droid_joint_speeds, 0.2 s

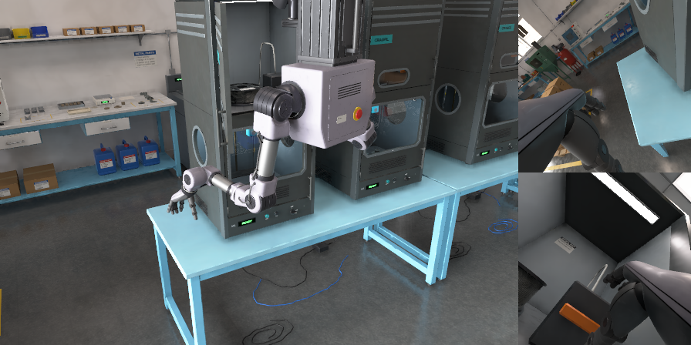R joints 9 34 107 -42 -25 69, 603 -439 1535, 90 -24 -35, 34 -9 94, 96, tips 15 -12 123, 26 105 124, 5 106 125, -16 106 122, -40 102 103. L joints 4 3 92 0 -62 5, 501 297 1093, -5 0 -100, -100 -7 5, 96, tips 15 12 123, 26 -105 124, 5 -106 125, -16 -106 122, -40 -102 103. Torso joints 805. Base. Camera -886 1132 1942, 68 -62 -39, -68 -73 -3

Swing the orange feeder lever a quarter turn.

[0.34, -0.12, -0.62, -0.29, 0.38, 0.23, 0.00, 0.000, 0.000, 0.000, 0.000, 0.000, 0.000, 0.000, 0.000, 0.000, 0.000, 0.000, 0.000, 0.000, 0.000, 0.000, 0.00, 0.00, 0.00, 0.00, 0.00, 0.00, 0.00, 0.000, 0.000, 0.000, 0.000, 0.000, 0.000, 0.000, 0.000, 0.000, 0.000, 0.000, 0.000, 0.000, 0.000, 0.000, 0.000, 0.000, 0.000, 0.00]
